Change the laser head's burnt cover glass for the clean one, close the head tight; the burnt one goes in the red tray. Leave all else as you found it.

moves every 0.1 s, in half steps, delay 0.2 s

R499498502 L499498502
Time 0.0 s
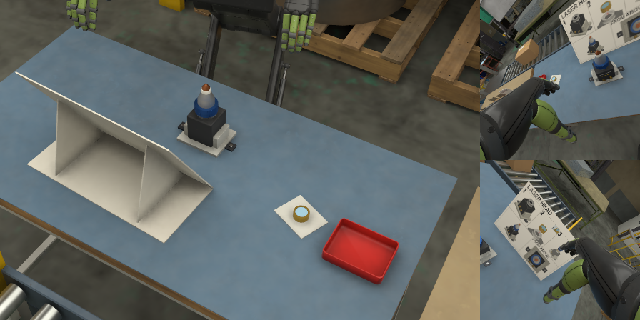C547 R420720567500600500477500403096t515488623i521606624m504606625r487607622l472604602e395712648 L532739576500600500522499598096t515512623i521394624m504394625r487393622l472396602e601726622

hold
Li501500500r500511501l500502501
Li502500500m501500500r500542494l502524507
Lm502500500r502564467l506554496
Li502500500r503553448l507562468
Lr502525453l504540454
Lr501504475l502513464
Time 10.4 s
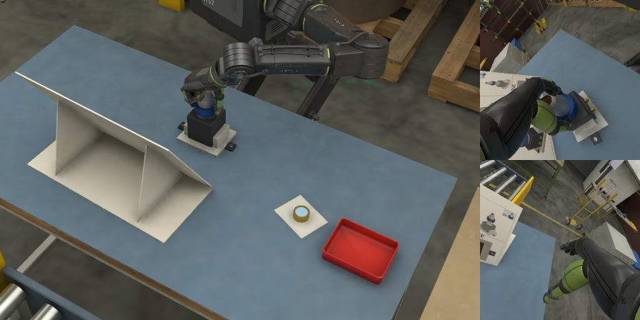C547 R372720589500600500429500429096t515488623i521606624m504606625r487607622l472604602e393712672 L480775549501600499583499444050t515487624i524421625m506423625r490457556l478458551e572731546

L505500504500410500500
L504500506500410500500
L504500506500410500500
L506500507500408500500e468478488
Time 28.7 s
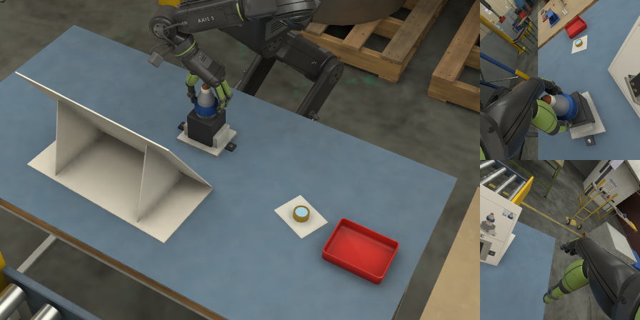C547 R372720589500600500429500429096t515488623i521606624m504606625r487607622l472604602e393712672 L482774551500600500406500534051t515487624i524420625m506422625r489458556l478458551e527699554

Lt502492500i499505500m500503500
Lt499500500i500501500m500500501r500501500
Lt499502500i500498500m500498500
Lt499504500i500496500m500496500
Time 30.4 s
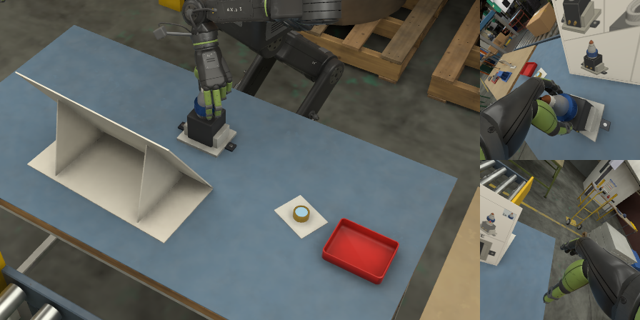C547 R372720590500600500429500429096t515488623i521606624m504606625r487607622l472604602e393712672 L482774550500600500477500597063t515492624i524414625m506415625r490459565l478461560e545703551

L501498498500606500500
L498498499499604502500
L497498501499596502500e571570512
L497498501500592500500
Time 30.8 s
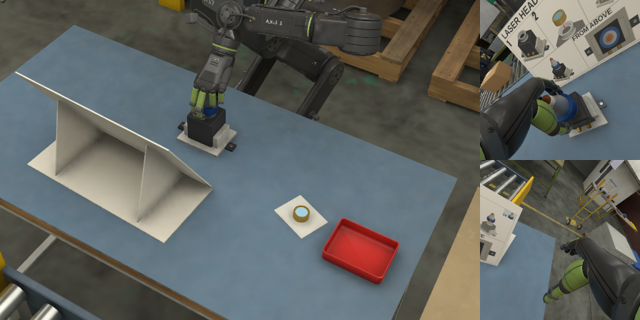C547 R372720589500600500429500429096t515488623i521606624m504606625r487607622l472604602e393712672 L482774549501600500553499585063t515492624i524414625m506415625r490459566l478461560e569720548

L497498501500590500500
L497498501499590502500
L497498501499592502500
L499498502500592500500
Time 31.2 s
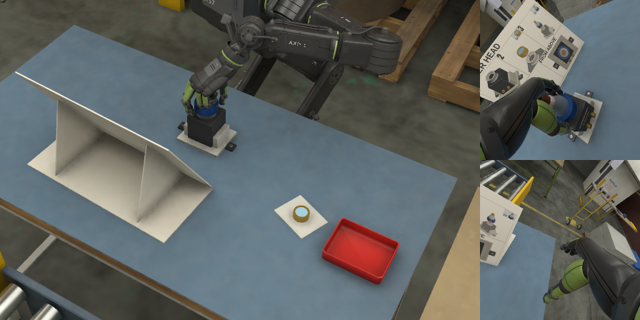C547 R372720589500600500429500429096t515488623i521606624m504606625r487607622l472604602e393712672 L481774549501600500595499531063t515492624i524414625m506415625r490459566l478461560e580732550

L498498504500596500500
L497498503500602500500
L496498505500606500500
L497496507500608500500
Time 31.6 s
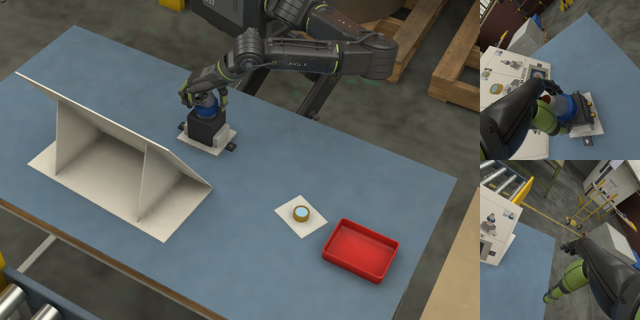C547 R372720589500600500429500429096t515488623i521606624m504606625r487607622l472604602e393712672 L481774549501600500593499464063t515492624i524414625m506415625r490459566l478461560e576733548

L499498508499608502500
L499498506497606501500e407484478
L502498505498606499500
L502498505498606499500e408486490
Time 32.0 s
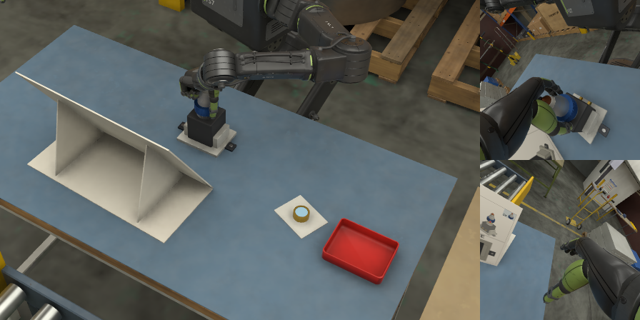C547 R372720589500600500429500429096t515488623i521606624m504606625r487607622l472604602e393712672 L480774550500600500540500409063t515492624i524414625m506415625r490459566l478461560e559731541

L502500505498606499500
L502500505498606499500e423488501
L503498503498582499500e443482505
L504498502496542498500
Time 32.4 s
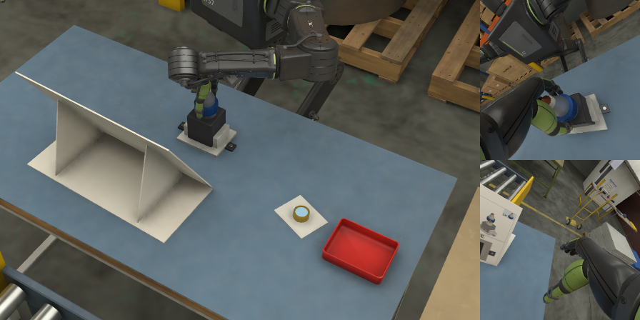C547 R372720589500600500429500429096t515488623i521606624m504606625r487607622l472604602e393712672 L480774550499600500464500407063t515492624i524414625m506415625r490459566l478461560e541728539

hold
L502498501
hold
Lt500495500i500505500m500505500
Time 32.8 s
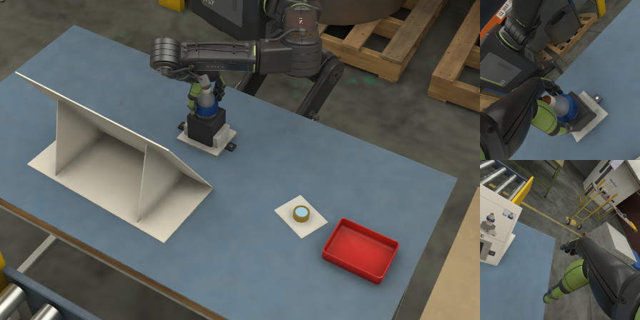C547 R372720589500600500429500429096t515488623i521606624m504606625r487607622l472604602e393712672 L481774551500600500432500427063t515492624i524414625m506415625r490459566l478461560e534726540

hold
Lt500495500i500505500m500505500
Lt500501500i500505500m500505500
Lt500492500m500503499r500500499
